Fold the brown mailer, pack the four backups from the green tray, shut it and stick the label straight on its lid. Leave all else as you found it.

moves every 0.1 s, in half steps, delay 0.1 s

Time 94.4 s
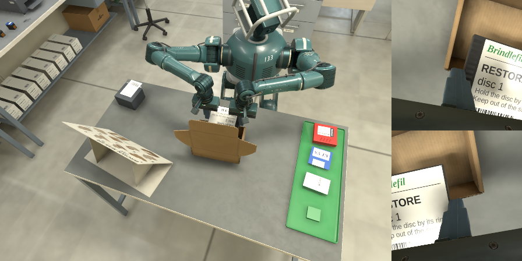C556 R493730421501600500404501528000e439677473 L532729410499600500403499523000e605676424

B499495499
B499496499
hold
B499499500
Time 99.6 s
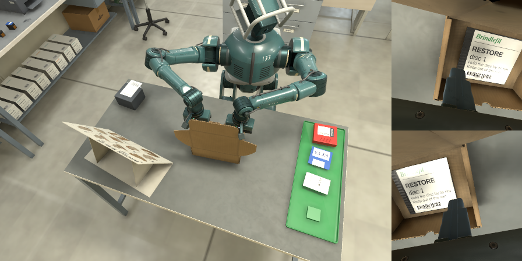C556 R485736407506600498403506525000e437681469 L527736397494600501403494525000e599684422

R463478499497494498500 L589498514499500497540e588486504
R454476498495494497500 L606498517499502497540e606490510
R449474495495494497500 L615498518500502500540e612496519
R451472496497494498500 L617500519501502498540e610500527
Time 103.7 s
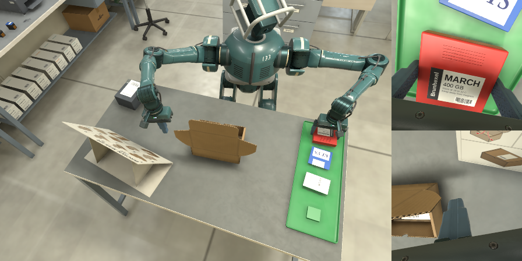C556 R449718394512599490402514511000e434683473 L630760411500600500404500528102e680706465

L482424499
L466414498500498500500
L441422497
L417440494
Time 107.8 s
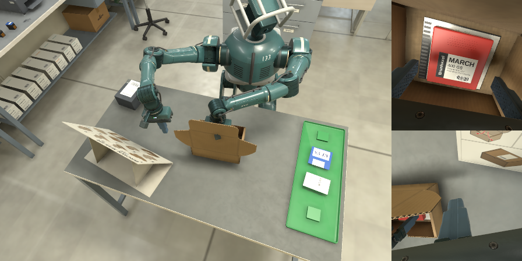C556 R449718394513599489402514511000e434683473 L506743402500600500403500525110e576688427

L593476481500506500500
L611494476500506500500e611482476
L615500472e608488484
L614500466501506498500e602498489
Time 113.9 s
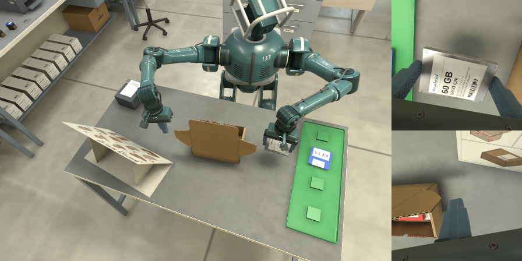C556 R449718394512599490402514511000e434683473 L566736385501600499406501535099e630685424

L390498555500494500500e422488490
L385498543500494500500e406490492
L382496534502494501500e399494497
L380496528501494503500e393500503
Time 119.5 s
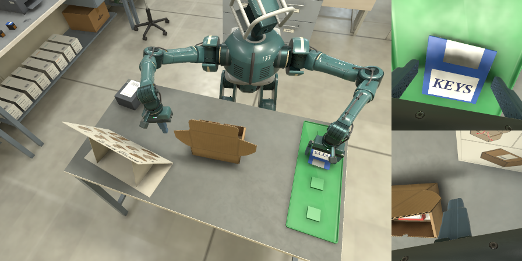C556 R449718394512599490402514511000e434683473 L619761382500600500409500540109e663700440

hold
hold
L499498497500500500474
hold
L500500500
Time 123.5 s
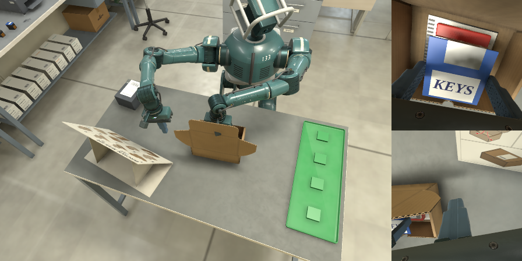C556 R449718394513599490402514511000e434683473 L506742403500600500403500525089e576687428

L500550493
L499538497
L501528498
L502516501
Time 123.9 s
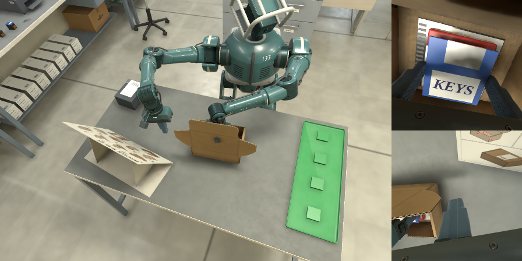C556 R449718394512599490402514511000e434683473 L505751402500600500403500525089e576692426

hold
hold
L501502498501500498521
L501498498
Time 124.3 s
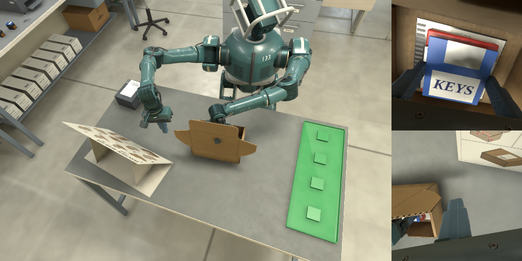C556 R449718394512599489402514511000e434683473 L505753402500600500403500525090e576693426

R501500510 L500492500
R502502524503498499500 L499484502
R505502550504496500500 L501466503
R509504571507496504500 L501452503
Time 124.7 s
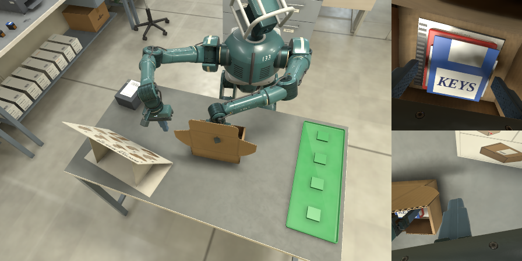C556 R450719398513599491401514511000e433683475 L505750402500600500403500525110e575693426

R509504585509496505500 L503446502
R513506587510498503500e474508554 L508444502
R528508573509502505500 L534446506
R545508553508508507500 L561448507e569456490
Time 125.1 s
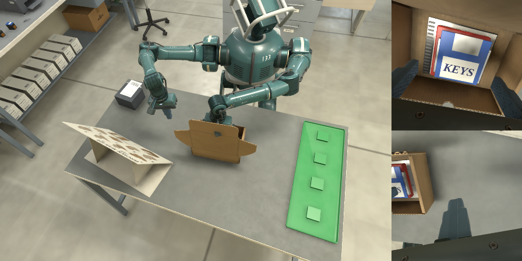C556 R453720416510599497401510509000e426685486 L507738403500600500403500525110e576687428

R561508527506512509500 L585458507e590460487
R566508507504516509500 L596466507e601468488
R572508492503516507500 L602470501502502501500e605474493
R576506483501512505500 L602470494502506501500
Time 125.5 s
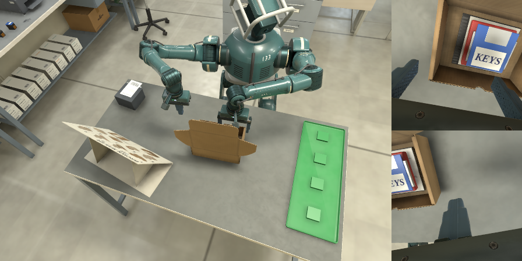C556 R466722421503600499402503520000e427683487 L526729404500600499403500525110e595679425

R580504469501508503500 L597472482502510504500
R583502455502504501500e553468436 L596474469504512505500
R583500447e559470433 L593476463505514508500
R581500446e560478436 L588478462503516507500
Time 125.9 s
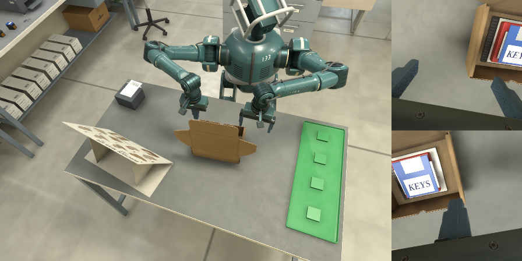C556 R484723413500600500403500525000e436676474 L548723399496600501406496533110e617678425

R565500458e552486449 L570482470502514504500
R546500470 L548488478502510504500
R521500485 L523492488
R506500494
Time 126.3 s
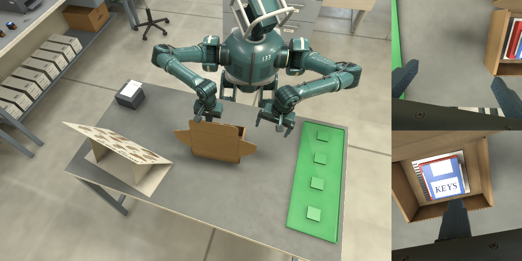C556 R497723406500600501403500525000e448673463 L561719394492600503409491541110e629680426

hold
hold
R497472486 L500502500500500500460
R492442472 L500500500500500500460
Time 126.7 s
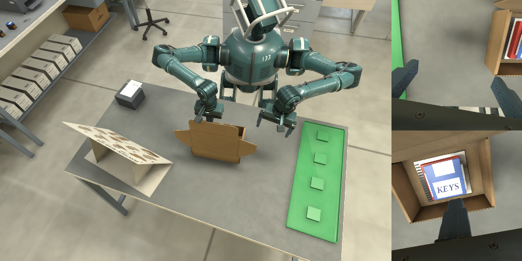C556 R497722404500600500403500525000e448673462 L562719394492600503409491541110e630680426

R489424463500498500500 L500500500500500500460
R491424457 L500500500500500500460
R490454452 L500500500500500500460
R489490449e536500475 L500500500500500500460
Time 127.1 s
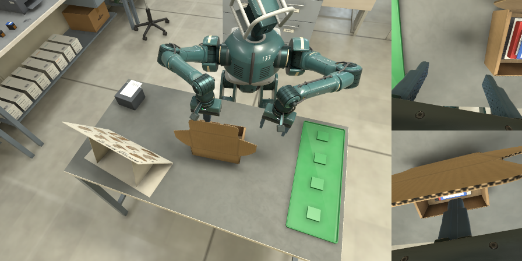C556 R495706395501600500403501524000e456670459 L562719394492600503409491541077e630680426

R489514463 L500500500500500500460
R495522485 L500500500500500500460
R501524503 L500500500500500500460
R503522514 L500500500500500500460
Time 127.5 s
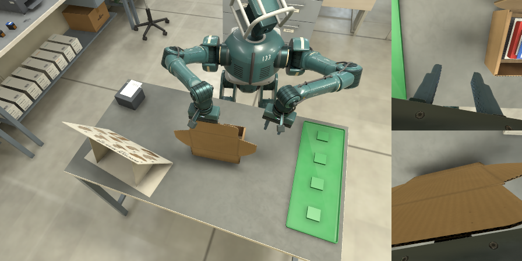C556 R493709389500600500403500524000e460671455 L562719394492600503409491541041e630680426

R506514525 L500500500500500500463
R507514535
R509518538 L498502499
R509520543
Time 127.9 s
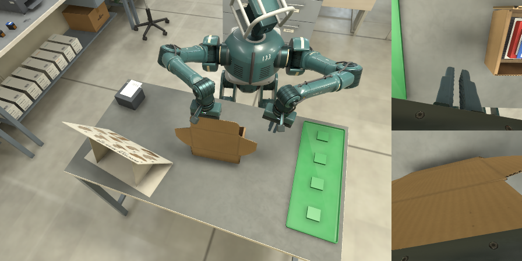C556 R495710396500600499403500524000e456670458 L562719394492600503409491541005e630680426

R512522547
R512528549e474500524
R512542549e475504522
R510554546
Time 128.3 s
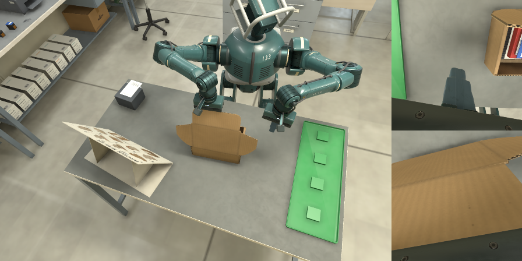C556 R498713406500600498403501524000e450669463 L561719394492600503409491541000e630680426

R506570532
R504576516
R501574505503500499500
R499570497e493520489
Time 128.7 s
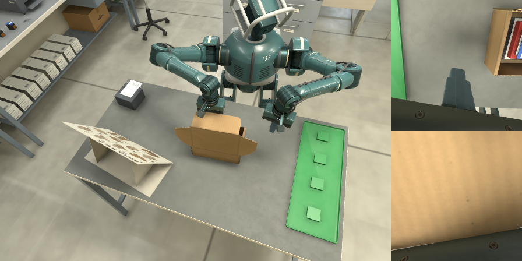C556 R499727412500600499403500524000e445673465 L561719394492600503409491541000e630680426

R497562489
R496548484
R497534489
R500518504
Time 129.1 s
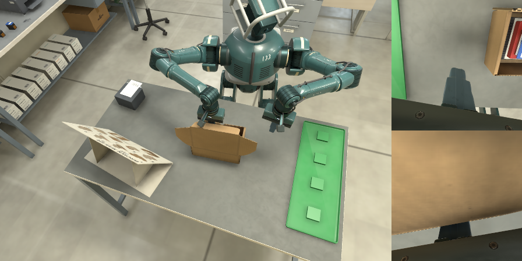C556 R499738410500600499403501524000e444677463 L561719394492600503409491541000e630680426

R504498535
R500480561
R464472563e459496557
R423474547e446510570
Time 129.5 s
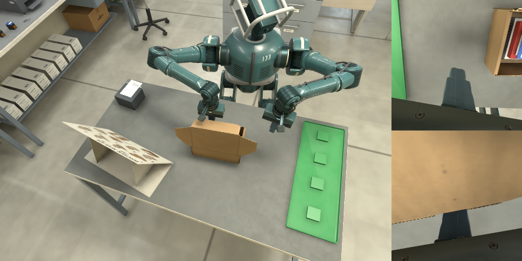C556 R498737419500600499403501524000e441677466 L562719394492600503409491541000e630680426

R401474532501498498500e444522574
R395472519502494497500e450528570
R395466504500488496500e460530558
R396460491500484493500e471526543
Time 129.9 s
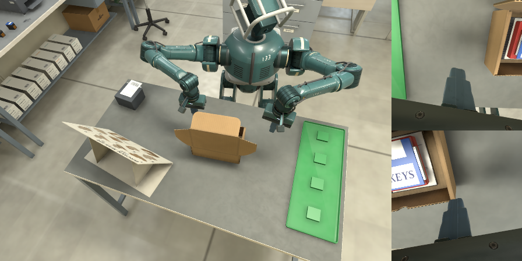C556 R477731424503600500402503521000e430681482 L561719394492600503409491541000e630680426

R399456478498484492500e482518529 L499500495
R405458468498484492500e493510512 L496500484500498500500
R427466447494490494500e507496485 L484498460498498503500
R452476424491496495500e518486462 L476496436494496506500
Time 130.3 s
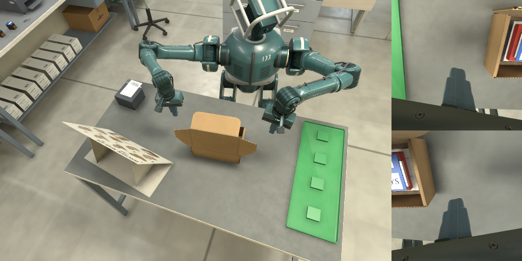C556 R456722419509600498401510509000e425686488 L561719391491600503409491541000e629680426

R470484410491500495500e529484445 L470494421493494508500
R482490405490504497500e534486439 L468494418495496509500
R489492418492504498500 L473494428494496506500
R493494438494502499500 L479494445495496504500
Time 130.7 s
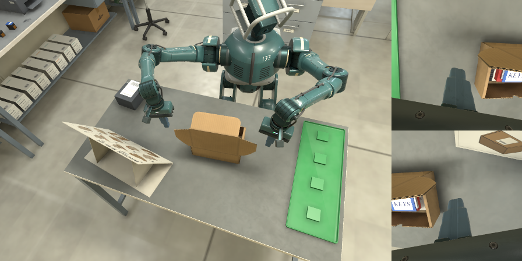C556 R450719400513599493401514509000e431683478 L554717374486599499408487538000e617682423

R497496466 L487498471
L496500491
R498500499497500501500 L500498500497500501500
R498500499
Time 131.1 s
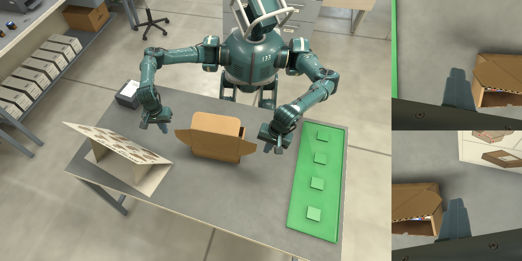C556 R449718394513599490401514510000e435682472 L552717368484599497408486537000e610683422

L500500500
R503500499497500501500 L497500501497502501500
R512498500490492505500 L488500504490508501500
R522498502481484507500 L478498510480516502500
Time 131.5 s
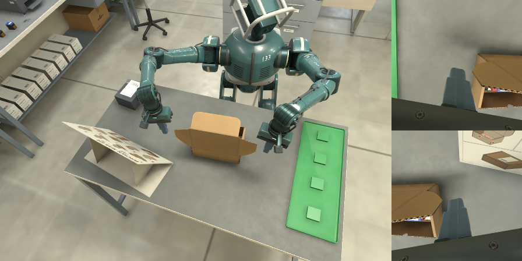C556 R450718394512599488401514508000e434682472 L551717368484599495409487539000e611683422

R526498504483484509500 L476498516481516500500e521486508
R525498506487490506500 L480498518487512502500
R523500512495494501500 L485500521495506501500
R521502520 L491500527
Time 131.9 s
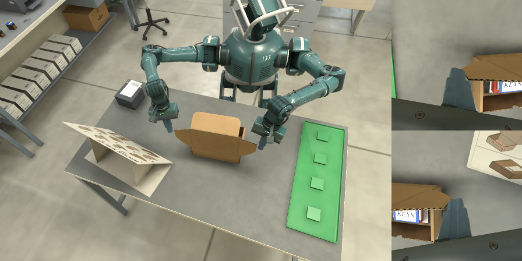C556 R455718395509597478400509497000e432683477 L547717372482597485413491549000e614681423

R518502528502500497500 L495502532503500502500
R523502532504500493500 L495502539507502504500
R529504536505498491500 L490504548509502505500
R539506540506496490500 L481506554510502506500
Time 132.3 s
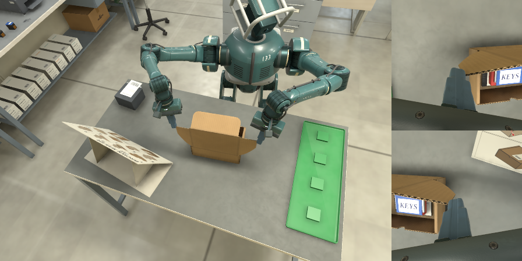C556 R459718401512597480401511497000e429684480 L546717379481597487413489549000e618680424

R552508538508496486500e494500513 L469510559513504510500e507500500
R560510532509498485500 L458512559515502509500
R567506517509502485500 L448506548517496510500
R569502502512510484500 L439502535518490509500
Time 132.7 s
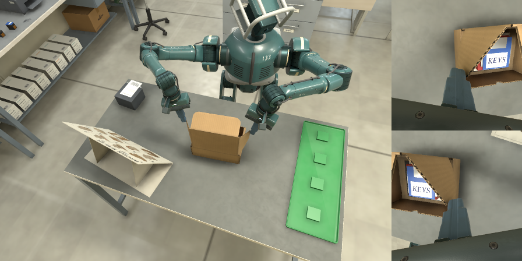C556 R469719408520597484402519496000e428684484 L541718391476597495415481549000e620680424

R565498485514522485500 L438498518517480506500
R550496479512530488500 L446496505514472504500
R504496493507520497500e505490499 L492498498508478502500
R457498514502510501500e486502527 L545500492501488498500e539494505
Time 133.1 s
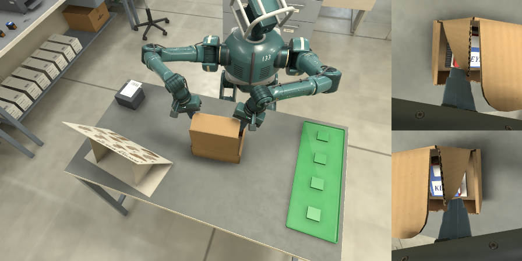C556 R482718407528596489405529515000e432682477 L528717395471596503409472531000e610681423

R430498516500512504500e477512538 L572498481498488496500e558492509
R418496509501520505500e480512533 L575494468499480495500e552494510
R419490495509528501500e492504514 L571488456508472495500e533498508
R427484486515530495500 L561484453516470496500e512500503
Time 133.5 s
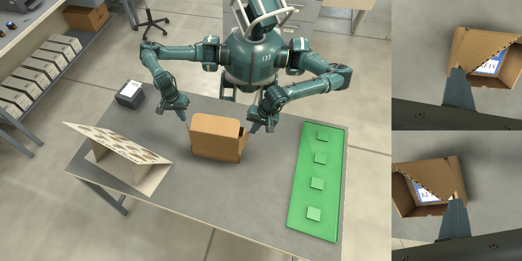C556 R466717409524596488407526527000e428683484 L543716390474597499405474519000e620679424

R442484484515524495500 L545484460515476498500
R461488488514518497500 L529488471513482498500
R480492495508510498500 L514492485508490498500
L505498496
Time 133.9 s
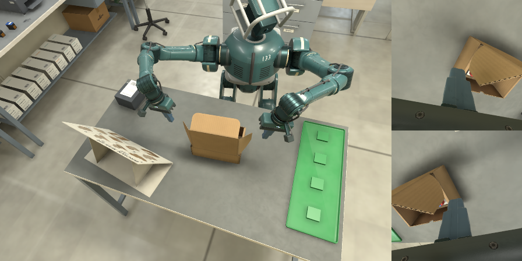C556 R455714406526596494415526545000e430682481 L552713382474597506403474500000e622680424

L500500500
hold
R499500497500502500540 L498500499500498500540
R503500488502510497540 L491500492503490502540
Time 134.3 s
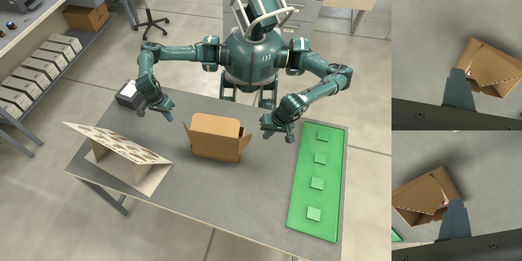C556 R455714406526596494415525546000e430682481 L552713382475597506403475499000e621680424

R507500476504518493540 L483500482507482504540
R510502471507522492540 L478502478509478505540
R510500471507524492540 L477502479509476505540
R510500471505522491540 L479500480509476505540
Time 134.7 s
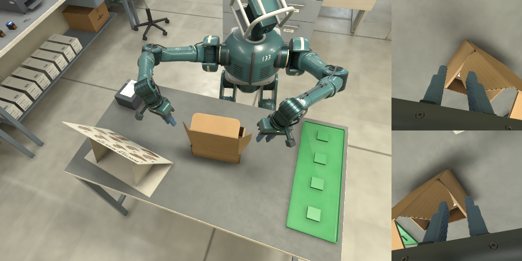C556 R456714401529595494423527558030e432682477 L548713378471595508405473484034e617681423

R509500470505522491536 L477500479509478505500
R509500470505524491500 L477502479509478505500
R510500471506524490500 L477502479510476503500
R510500471505522491500 L477500479510476503500
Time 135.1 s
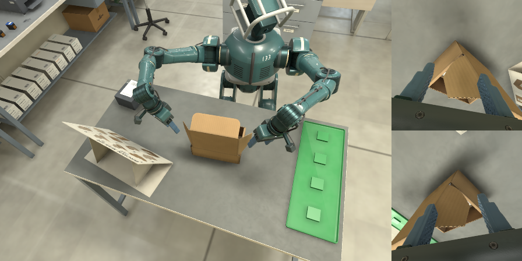C556 R458714394535594492437529572066e435682472 L543713373466594509411471466070e611682422

R514500473507522492500 L477500484509478505500
R524500484506522494500 L472500497508478502500
R537498497507520497500e506488501 L465500512507480500500
R545498504507516497500 L460498523504484500500e490488505
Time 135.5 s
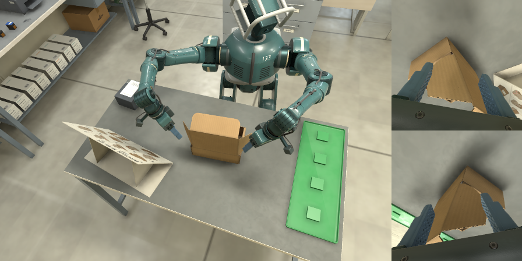C556 R463714390538592491452528583070e437682468 L537713371463592509419472449070e604684422

R549498504504510498500 L460498527504490500500
R550500502 L456498527
R553498502500502500500 L453500528500498500500
R552500503 L456502527497498501500
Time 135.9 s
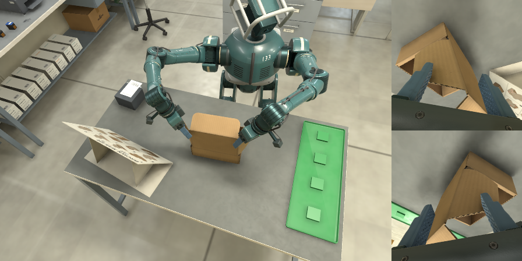C556 R474714390539592490458527587070e439679468 L528713377462592510422474443070e600682423

R546502509495500501500 L465502528495500501500
R530506523484500504500 L481504535484502504500
R517510538473500507500e460500562 L498508541473500507500e577472507
R514512543468500506500e455506571 L508510545469500509500e583470513
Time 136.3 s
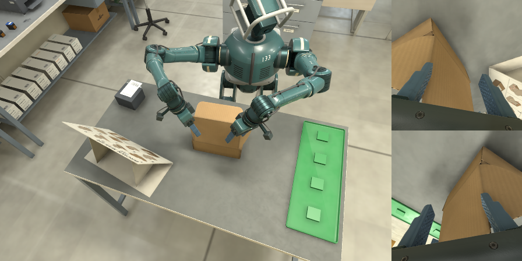C556 R482715394536592483457533584071e437678471 L522714384461592501423468446071e602680423

R514520543468500506500 L509516543468500511500e574474517
R512532538467502508500 L507528539468500511500
R512536535467502508500 L507534539467500508500
R510540534470496510500 L503540537467500508500
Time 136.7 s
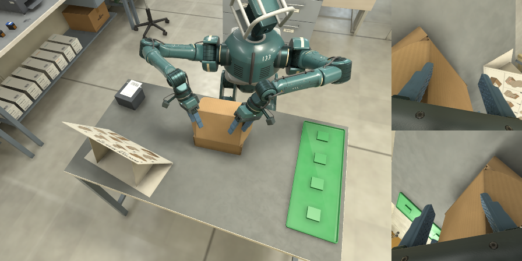C556 R484718403530586459454551573070e428681486 L525716393454586477426449456069e619674427

R506536529473490514500 L502538532469500509500
R501524522480482521500 L503532525476500509500
R497514517490474529500 L502526520482500506500
R494506513499470532500e508482495 L503518514484500504500
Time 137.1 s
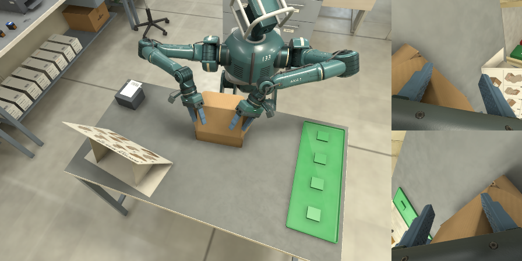C556 R485724409524581447440555558070e423687495 L526724399450576459429437469070e625669431

R493504512507470530500 L504516509484502504500e502486508
R496504507509478520500 L507498497486510496500
R498506503509488508500 L507478485489520487500
R500504504507496504500 L502454478489522484500
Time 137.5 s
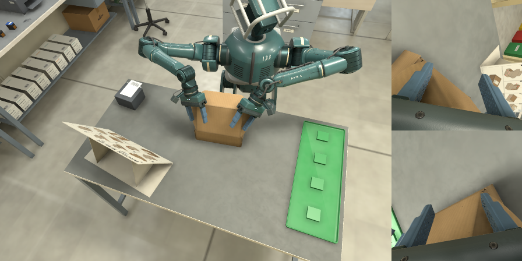C556 R484725411517587454421540546070e425684493 L527724400448572455427435480070e627667433

L496440479489522484500
R500500500 L493446484489518487500
R498500499500500500500 L493462489494514491500
L496478495496508495500
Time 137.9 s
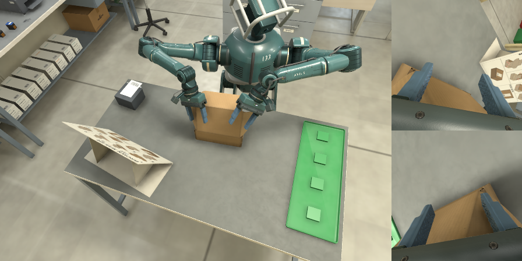C556 R484725412517588457420538546070e425683492 L526712397449575457418442497070e627666434

hold
hold
hold
R497496482500500500515 L519498484500498500515
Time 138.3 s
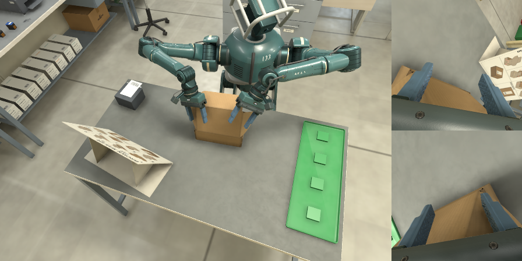C556 R484725412517589457420538546070e425683492 L526711396449575457417444499070e626666434

R494488464 L539496467502500501500e531512503
R494482456501498494500 L549496462505502503500
R494476459503494488500 L552494464511504504500
R497468463505490477500 L558494470521506508500
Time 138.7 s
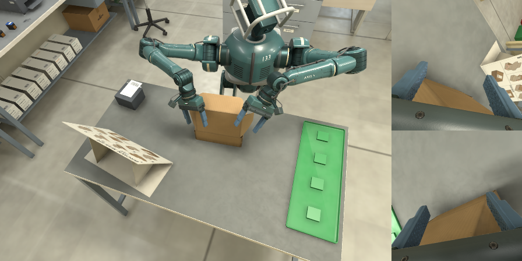C556 R483722404520588458420540545085e427682488 L534710390448575460418442498085e632668434

R501462468507486465500 L562496474529510513500
R501458471508484460500 L564496476534512513500
R500458472508484460500 L563496477534512513500
R502464478506486466500 L554496481529510510500e521532496
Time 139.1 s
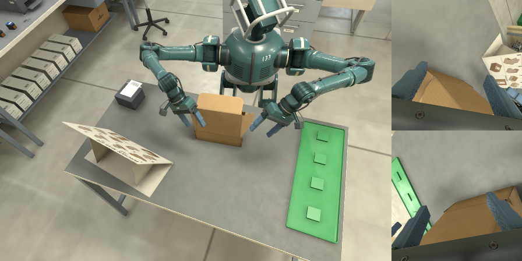C556 R483713397547582466429557540085e428684484 L548708384438577481424436491085e643680432

R501472482506490475500 L542498485523508509500e511520497
R499484490504494486500 L520498494
hold
L500498500500500500500
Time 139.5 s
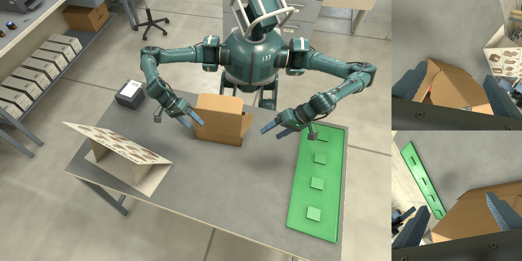C556 R483708394561575473436566538085e429686479 L555708381433574494427433486085e646685431

hold
B499500500
B491497497
B477492491
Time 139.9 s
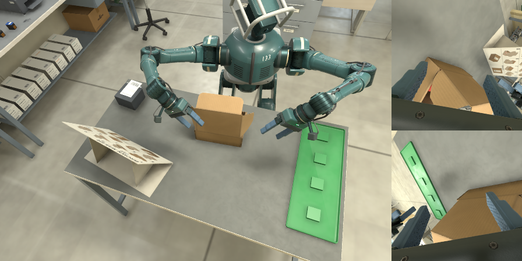C556 R483709394561575473436566538085e429686479 L555708382433574495427433486085e646685432

B463488486
B456485484
B456485484
B464488486
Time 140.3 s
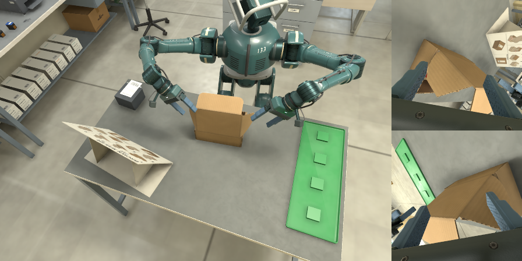C556 R475708415560575470437566541085e425686498 L547707399433574497426433489085e641685443

B478493491
hold
hold
hold
